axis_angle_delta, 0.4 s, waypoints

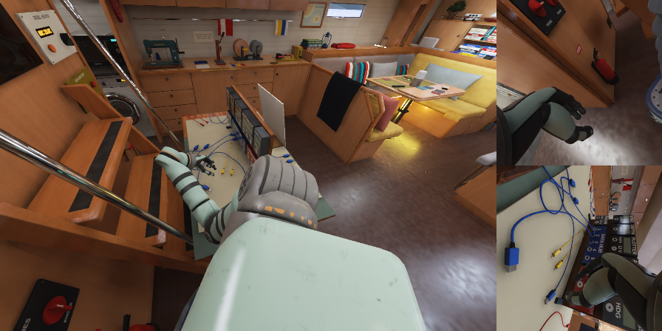R 310 -518 952, -66 -11 -74, 17 -99 0, 12, tips 13 22 105, 13 57 106, 5 37 62. L 135 341 608, 0 -1 -100, -99 17 0, 22, tips 12 -22 104, 18 -57 105, 4 -57 105. Base. Head -73 44. Camera 32 -78 1486, 19 -69 -70, -96 -29 3

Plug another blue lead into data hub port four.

right position: 4.9 2.2 -7.0; rotation: -0.01 0.00 -1.00 25.1; thumb: 0.0 0.0 0.0; index: 0.0 0.1 0.0; middle: 0.0 0.0 0.0
left position: 0.0 0.0 0.0; gripper: 2.3; thumb: 0.0 0.0 0.0; index: 0.0 -0.1 0.0
base: 0.0 0.0 0.0
head: 0.0 -0.1
